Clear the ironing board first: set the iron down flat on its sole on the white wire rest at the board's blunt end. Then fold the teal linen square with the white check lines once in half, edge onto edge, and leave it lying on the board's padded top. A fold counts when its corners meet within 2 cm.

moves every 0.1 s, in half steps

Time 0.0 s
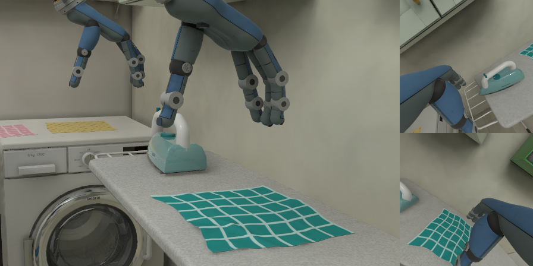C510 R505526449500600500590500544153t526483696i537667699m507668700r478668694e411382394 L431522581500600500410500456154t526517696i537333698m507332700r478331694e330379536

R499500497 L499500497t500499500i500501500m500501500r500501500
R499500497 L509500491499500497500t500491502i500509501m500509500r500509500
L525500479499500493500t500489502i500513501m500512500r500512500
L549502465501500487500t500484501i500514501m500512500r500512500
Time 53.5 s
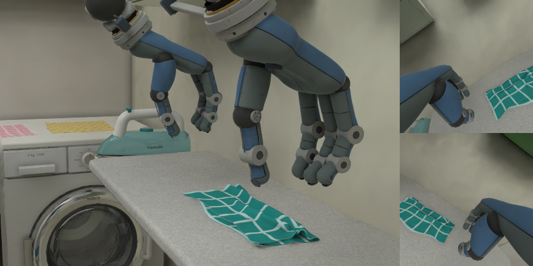C510 R529539412501600501591499541049t527538698i537612700m507612700r478612693e435393364 L493540504511599505409512460044t527460697i537390699m507390699r478388694e377401508

L582546472497500510500e565580481
L592552466495500509500t500502501
L594554465496500507500
L593556467496500507500
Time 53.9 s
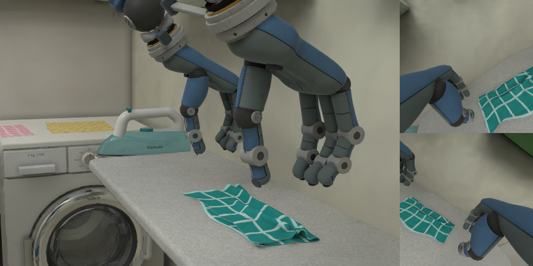C510 R529540412501600501591499541049t527538698i537612700m507612700r478612693e435392364 L508550498503600502409503459046t526461698i537390700m507389700r478388694e388417508

L590562469496500507500
L573574476495500504500
L550584484
L526576494
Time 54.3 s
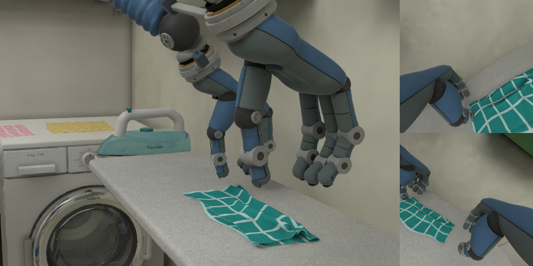C510 R529540412501600501591499541049t527538698i537612700m507612700r478612693e435392364 L520562493496600500409497459046t526461698i537390700m507389700r478388694e398439509

L511558497
L502532501
hold
L496504503
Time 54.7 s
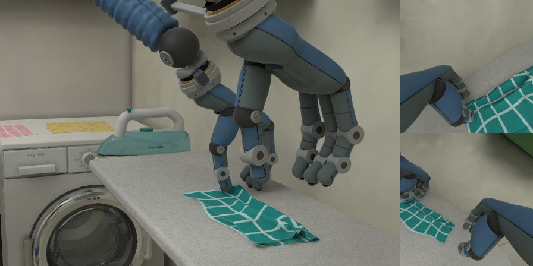C510 R529539412500600501591499541049t527538698i537612700m507612700r478612693e435392364 L521568493499600500409499459046t526461698i537390700m507389700r478388694e399444507

hold
hold
L497504501
L497508501501498498500
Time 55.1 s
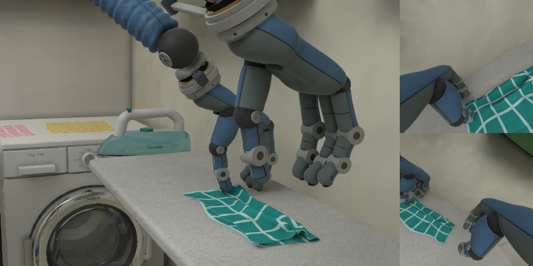C510 R529540412500600501591499541049t527538698i537612700m507612700r478612693e435392364 L521568493500600500409500459046t526461698i537390700m507389700r478388694e399444507

L497512501
L496512500
Lt500494500i500504500m500505500r500505500
L496508500
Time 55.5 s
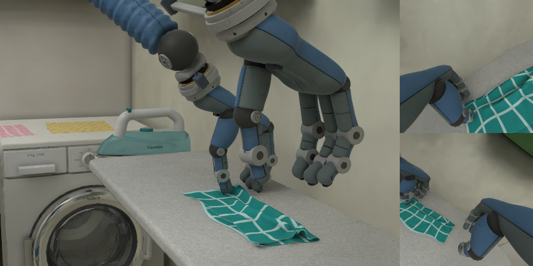C510 R529540412500600501591499541049t527538698i537612700m507612700r478612693e435392364 L521569493500600500409500459043t526461698i537392700m507392700r478391694e400445507

Lt500494500i500504500m500505500r500505500
Lt501499499i500504500m500505500r500505500
L496506503i500504500m500505500r500505500
Li500504500m500505500r500505500
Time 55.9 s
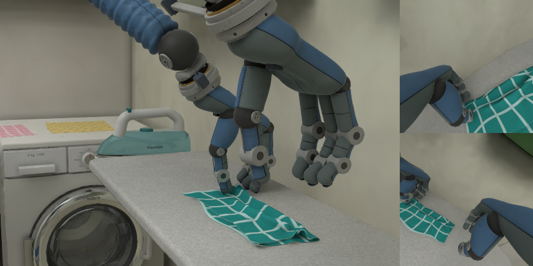C510 R529540412500600501591499541049t527538698i537612700m507612700r478612693e435392364 L521569493499600500409499459037t526460698i537397700m507398700r478397694e400445507

Lt501499500i500505500m500505500r500505500
Li500504500m500505500r500505500
L497504501t500499500i500505500m500505500r500505500
Li500505500m500505500r500505500
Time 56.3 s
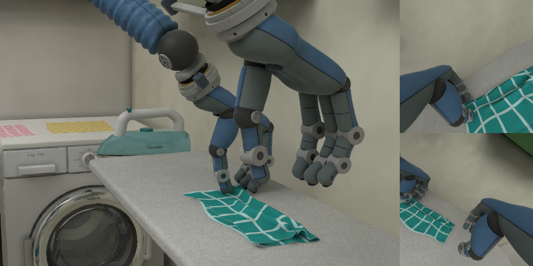C510 R529540412500600501591499541049t527538698i537612700m507612700r478612693e435392364 L521569493500600500409500459031t526460698i537402700m507404700r478403694e400445507

Li500505500m500505500r500505500
Li500505500m500505500r500505500
Li500505500m500505500r500505500
Li500505500m500505500r500505500
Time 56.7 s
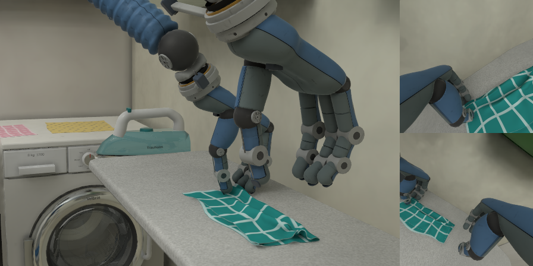C510 R529540412500600501591499541049t527538698i537612700m507612700r478612693e435392364 L521569493500600500409500459025t526461698i537408700m507411700r478410694e400445507

L497506501i500505500m500505500r500505500
Li500505500m500506500r500505500
Li500505500m500506500r500505500
L496506503501500498500i500506500m500506500r500505500
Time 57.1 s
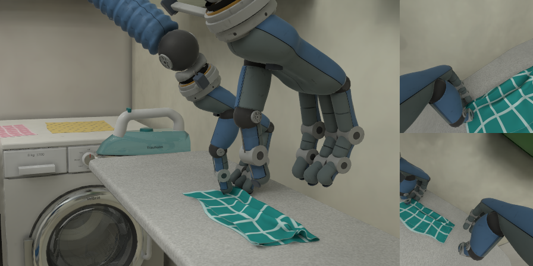C510 R529540412500600501591499541049t527538698i537612700m507612700r478612693e435392364 L521569493500600500409500459019t526461698i537414700m507418700r478416694e400445507

Li500506500r500504500
Lt501489499i500504499m500502499
Lt502475495i500510495m501505497
Lt504462490i499516492m501508495
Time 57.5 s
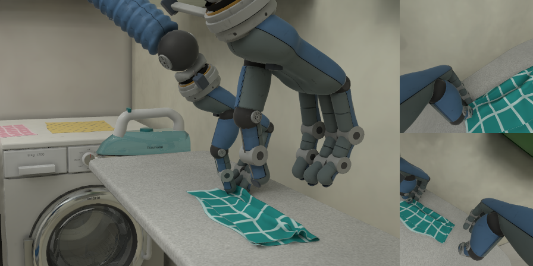C510 R529540412500600501591499541049t527538698i537612700m507612700r478612693e435392364 L521569493500600500409500459000t527447696i537423697m508423698r478419694e400445507

Lt504466489i499516493m501509496
L496504500m500506497
Lt503471490i499518493
Lt503471490
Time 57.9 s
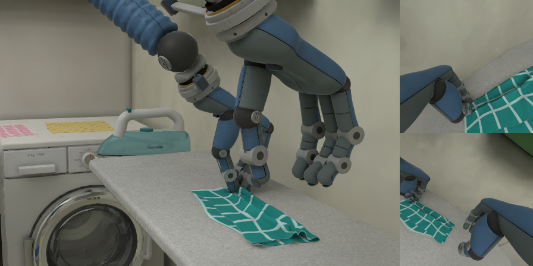C510 R529540412500600501591499541049t527538698i537612700m507612700r478612693e435392364 L521569493500600500409500459000t527444696i538422699m507425697r478419694e400445506

Lt503471490
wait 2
L496498500t503471490
L497494501t503472490
L499494502t502480494i497509496m500498499r500495500
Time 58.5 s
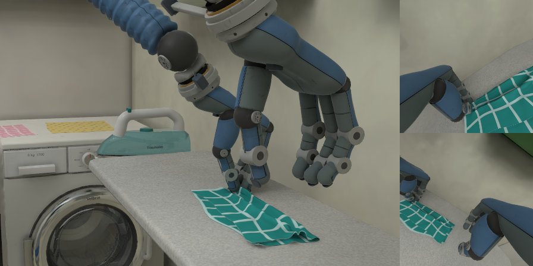C510 R529540412500600501591499541049t527538698i537612700m507612700r478612693e435392364 L521569493500600500409500459000t527442696i539421699m507424697r478419694e400444506

L503494504t500496499i498487502m500485501r500489500
L504494505t499508502i498488499m500476503r500481501
L506496506t500512502i500480500m500478502r500484500
L507496504
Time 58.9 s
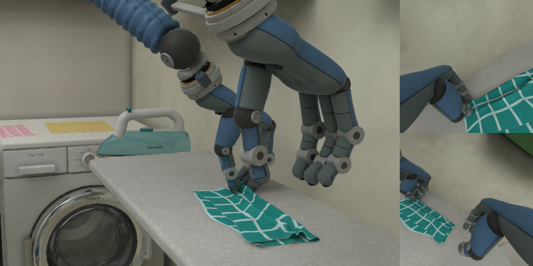C510 R529540412500600501591499541049t527538698i537612700m507612700r478612693e435392364 L523568494500600500409500459021t526449698i537404699m507400700r478400694e400445507

L509496505t500505501i500491501m500496500
L507496504t500501500
L506492506m500501500
L504478505
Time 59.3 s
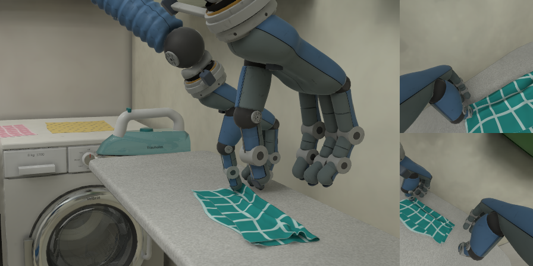C510 R529540412500600501591499541049t527538698i537612700m507612700r478612693e435392364 L525567495500600500409500459026t527451698i537399700m507399699r478398694e400447507

L500458504
L488430505
L473414508t500504500i500496500m500495500r500495500
L446416511t500511500i500489500m500489500r500489500
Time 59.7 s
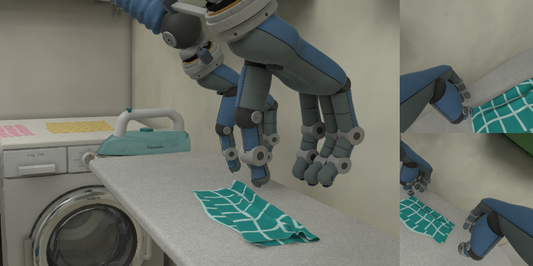C510 R529540412500600501591499541049t527538698i537612700m507612700r478612693e435392364 L523555496501600501409501458031t526453698i537397700m507397699r478396694e398439509

L422428514e457402524
L404442518e449398522
L397450517e446404520
L399458518e447418521
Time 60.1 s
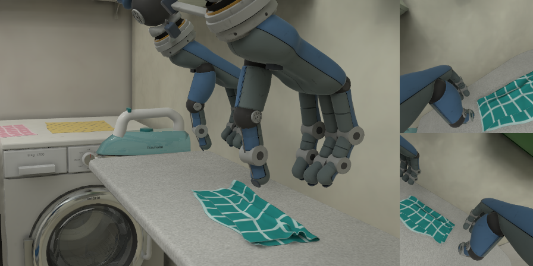C510 R529540412500600501591500541049t527538698i537612700m507612700r478612693e435392364 L510546498503600500409503459048t526462698i537388700m507388699r478388694e388419512

L407462515e452432521
L426472514e463454521
L447480510e475474521
L469492506e490494518
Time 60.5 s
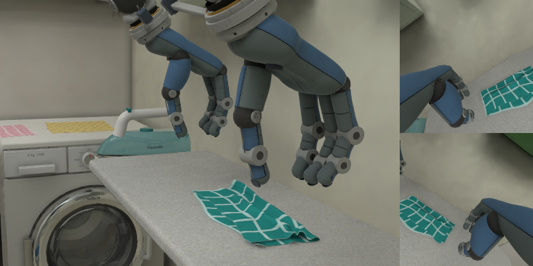C510 R529540412500600501591499541049t527538698i537612700m507612700r478612693e435393364 L496540500502600500409502459048t526462698i537388700m507388699r478388694e380407513

hold
hold
L496502500
hold
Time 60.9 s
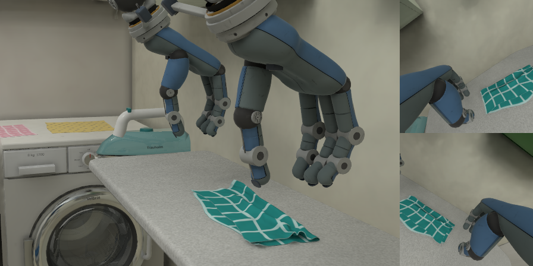C510 R529540412500600501591499541049t527538698i537612700m507612700r478612693e435393364 L495540501501600500409501459048t526462698i537388700m507388699r478387694e380407514

hold
hold
R496512516502500492500 L504514489504500493500
R495526534506500485500 L513528477506500485500
R493544553510500478500 L519542460510500478500
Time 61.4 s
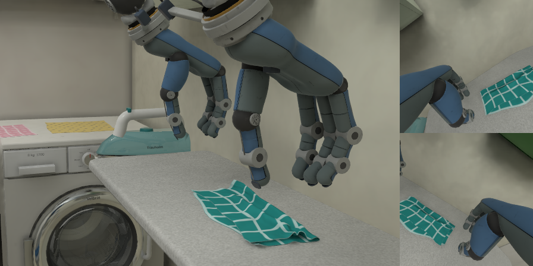C510 R529541415504600502591495541049t527538698i537612700m507612700r478612693e436393365 L496541499504600502409504459048t526462698i537388700m507388699r478387694e381407510

R493552562512500475500 L523550453512500475500
R492558569512500470500 L524560447514502471500
R492562569513500468500 L524566447516502467500e550574475
R492570560511500472500 L521576450514502471500e555598521
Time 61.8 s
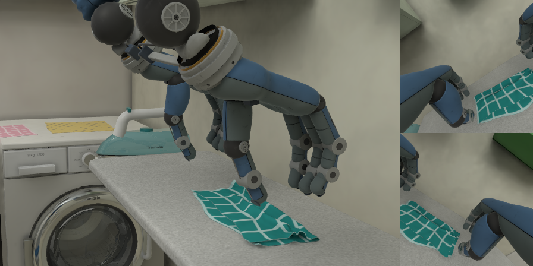C510 R530550426521597509589477540048t527538698i537612700m507612700r478612693e441401374 L502550492519598510411522460048t526462698i537388700m507388699r478387694e387413498

R493582546 L518584460507502479500e552610547
R496580528504500493500 L513580475e542598539
R498568512 L508568490e529574525
R497542505 L500544496e517546514
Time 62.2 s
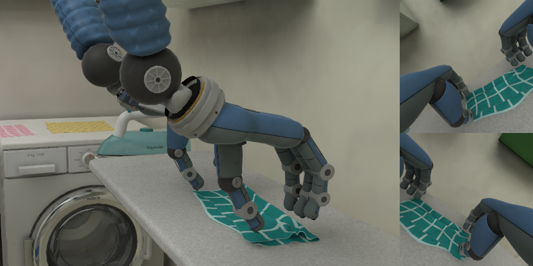C510 R530563432529595512587469539048t527538698i537612700m507612700r478612693e448413381 L505564487528595514413531462048t526462698i537388700m507388699r478387694e395428503

R495520502 L496522500e509524509
Le504512505
hold
hold
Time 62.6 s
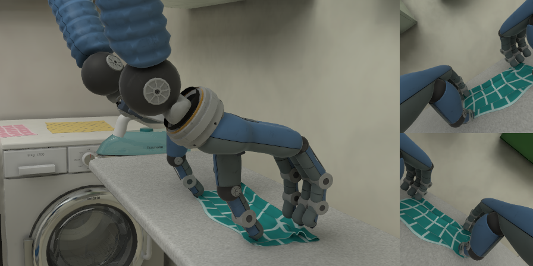C510 R530566432529595512587469539048t526538698i537612700m507612700r478612693e449415381 L505566486529595513413531462048t527462698i537388700m507388699r478387694e395430504

hold
R501502498 L498504499e504512509
R503504495 L498504499500498500500t500501501e505518516
R506504494
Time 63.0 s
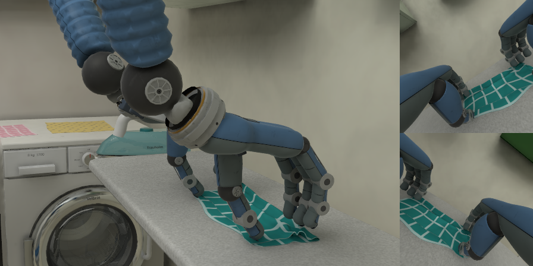C510 R530566432528595512587469539048t527538698i537612700m507612700r478612693e449415381 L505566486528595513413531461047t526461698i537388700m507388699r478387694e396431505

R507504492 Lt500502501
R506504489t499499500 L498506499500500500500
R506504489
R505504491t498499500 L497506501
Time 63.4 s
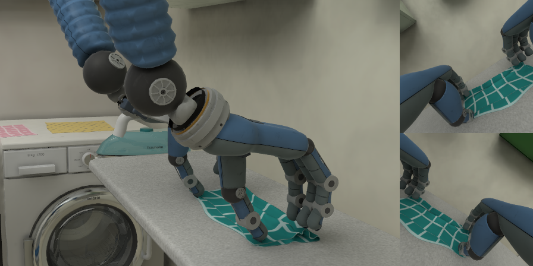C510 R531566431528595512587470539047t528539698i537612700m507612700r478612693e450415379 L505566486527595513413530461047t526461698i537388700m507388699r478387694e396432506

R504502493t498498500
R501502494
R500502496t497498501 Lt501503500
hold
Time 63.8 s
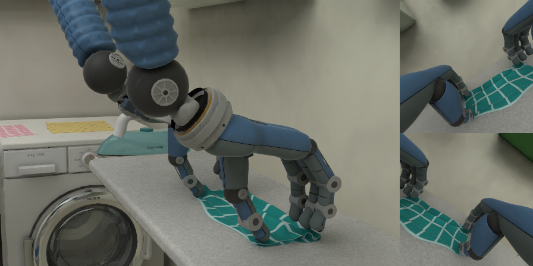C510 R532566430528595512587470539047t528539698i537612700m507612700r478612693e450415378 L505566486527595513413530461048t526462698i537388700m507388699r478387694e396432506

Rt497497501
Rt497497500
hold
R498492499t497497500 L496494500
R497472501 L496472500
R497440496 L494442503
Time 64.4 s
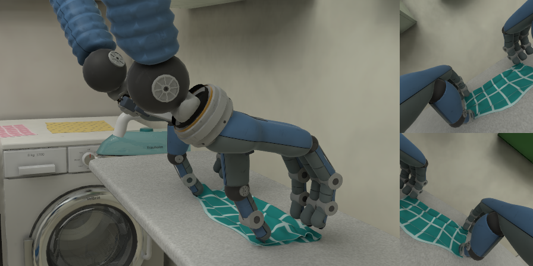C510 R533564429528595512587469539050t524536698i537612700m507612700r478612693e450414378 L505564486528595513413530461050t527464698i537388700m507388699r478387694e395431506

R495410488500498500500t501500500 L488410509t500499500
R498396470497498505500t502501500 L475398525497500505500
R501402444495500513500t502502500 L458402543493500512500
R506416426492500518500 L446414557491500520500e435414548
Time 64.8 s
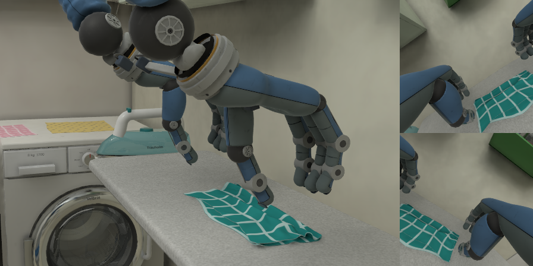C510 R532549425526596511587472540049t526537698i537612700m507612700r478612693e442401371 L502549490526596512413528460049t527463698i537388700m507388699r478387694e388417509

R509426418491500520500 L443426562490500522500e434424550
R506440426492500518500 L448442553492500518500e443438542
R504454443493500512500 L459456541492500514500e458456527
R501472464496500507500 L472472526
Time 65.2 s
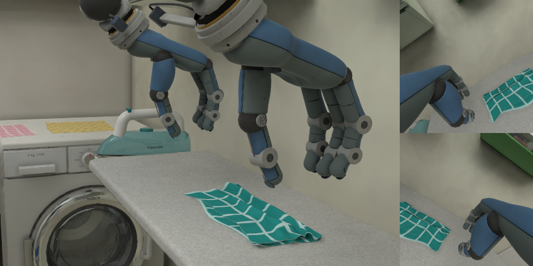C510 R533537411514599507590485541048t526538698i537612700m507612700r478612693e436393358 L492538499515599506410516459049t527463698i537388700m507388699r478387694e377405516

L485488515499500506500
R497496494
hold
L496500503500500500500
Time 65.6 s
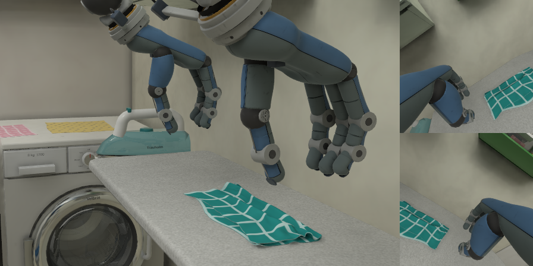C510 R533536409513599506590486541048t526538698i537612700m507612700r478612693e435392356 L491537500513599506410514459049t527463698i537388700m507388699r478387694e375403517

hold
R496500503
hold
hold
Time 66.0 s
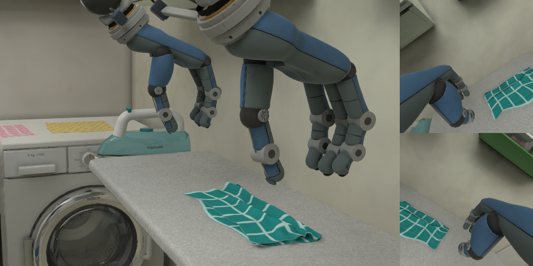C510 R533536409513599506590486541048t526538698i537612700m507612700r478612693e435392356 L491536500513599506410514459049t527463698i537388700m507388699r478387694e375403517

L513512493502500496500
L529524489503500495500
L552542481505500491500
L567550478505500487500
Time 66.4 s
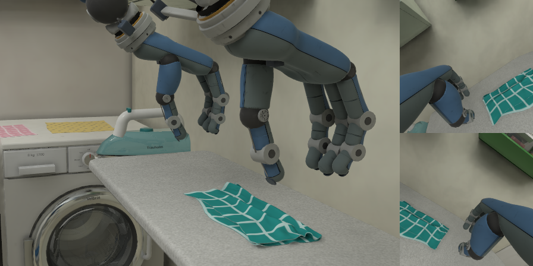C510 R533536409513599506590485541048t526538698i537612700m507612700r478612693e435392356 L497541498516599507410517460049t527463698i537388700m507388699r478387694e379407515

L576556473506500485500
L579558473507500483500
L577562472508500482500
L572566473508500482500
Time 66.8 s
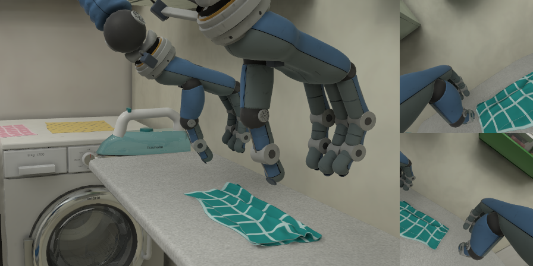C510 R533536409513599506590485541048t526538698i537612700m507612700r478612693e435392357 L512551494523597511412526460049t527463698i537388700m507388699r478387694e390420509

L558574482
L540578490
L522570498
L508554502
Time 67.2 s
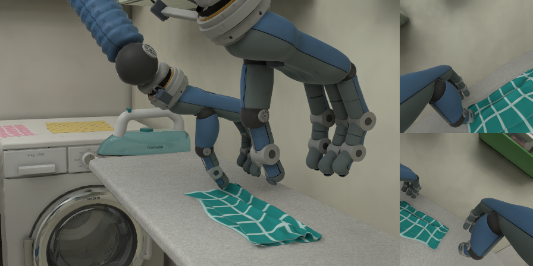C510 R533536409513599506590485541048t526538698i537612700m507612700r478612693e435392357 L519564492526596513413529461049t527463698i537388700m507388699r478387694e397434504

L502530501
L497514501500500496500
hold
hold
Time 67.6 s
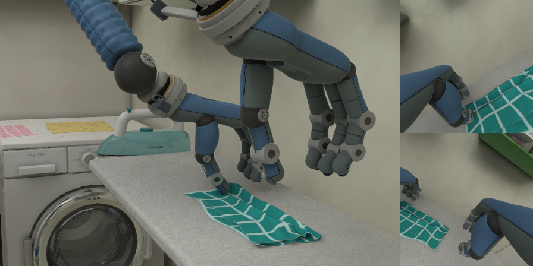C510 R533536409513599506590485541048t526538698i537612700m507612700r478612693e435392356 L519566492528595513413531461048t526462698i537388700m507388699r478387694e398438505

hold
L503504504
L506504506499502497500
L508506507
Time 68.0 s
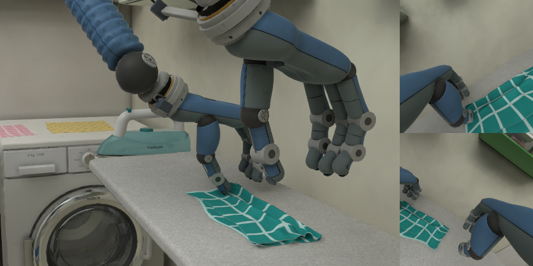C510 R533536409513599506590486541048t526538698i537612700m507612700r478612693e435392356 L520566492528595512413531461048t526462698i537388700m507388699r478387694e398438505

L508506507
L508506507
L508506507
L506506506
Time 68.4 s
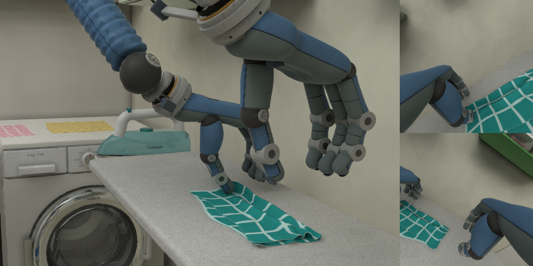C510 R533536409513599506590485541048t526538698i537612700m507612700r478612693e435392356 L522566493528595512413531461048t526462698i537388700m507388699r478387694e398439505

L507504504
R497500501 Lt500499500
L503506504
hold
hold
